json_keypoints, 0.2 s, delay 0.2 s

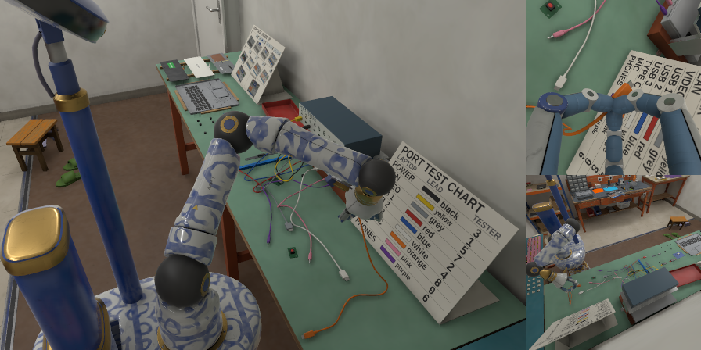R 527 88 1007, 22 52 -83, 96 6 29, 0, tips 0 -8 134, 5 3 132, -7 6 134. Base. Camera 28 -630 1722, 27 78 -57, 94 -34 -3
{"arm": {"points": [500.6, 25.8, 1106.7, 517.0, 87.3, 1004.5, 536.1, 88.5, 1010.2], "thumb": [0.0, -8.1, 133.5], "index": [5.1, 3.3, 131.5], "middle": [-7.5, 5.8, 134.1]}, "base": [0.0, 0.0, 0.000]}

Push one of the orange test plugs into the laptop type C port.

{"arm": {"points": [477.9, 33.0, 1197.5, 505.6, 91.8, 1095.5, 534.4, 86.0, 1104.6], "thumb": [0.0, 8.9, 119.5], "index": [-13.9, -8.2, 113.0], "middle": [14.5, -7.7, 111.6]}, "base": [0.1, 0.0, 0.000]}
